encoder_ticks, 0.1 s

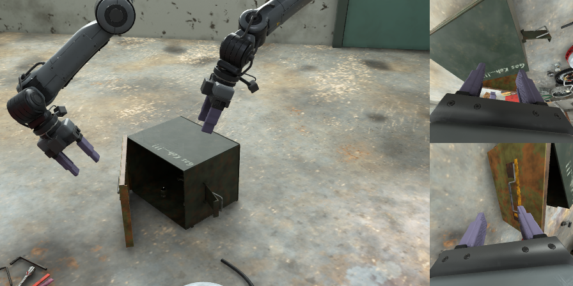R joints 5 1 53 52 -71 -88 -10, 247 -315 185, -26 49 -83, -39 74 55, 60. L joints -50 0 -37 108 19 -44 -56, 85 -31 284, 18 -33 -93, 87 49 0, 60. Torso joints 45. Base. Camera 1057 349 790, -82 -30 -48, -35 94 1
2106,2060,2654,2641,1243,1050,1937,60,1478,2045,1627,3276,2269,1543,1414,60,45,0,0,2048

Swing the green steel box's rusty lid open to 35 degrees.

done
